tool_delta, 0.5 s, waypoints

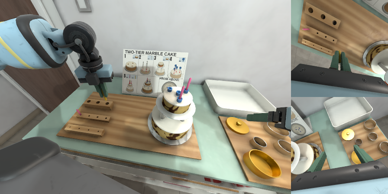R 368 247 155, 20 80 57, 94 1 -35, 88. L -177 272 311, 0 100 0, 100 0 6, 7. Base. Head 20 43. Camera 473, 0 68 73, 100 0 0

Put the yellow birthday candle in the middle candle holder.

R500500500 L476670424499500500499 B500500500 E500500
